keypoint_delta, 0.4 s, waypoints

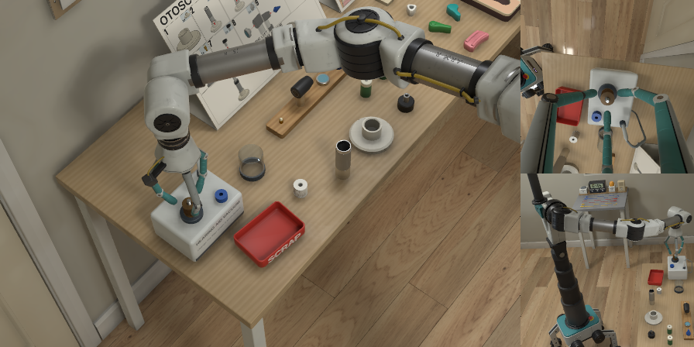R -225 1434 946, 0 100 -1, -44 1 90, 47, tips 0 -29 199, 25 15 199, -26 15 199. Base. Camera 2350, -5 82 57, 100 6 0

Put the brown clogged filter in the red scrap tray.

R500515500495499511506499489t500507500i495497500m505497500 B501500500
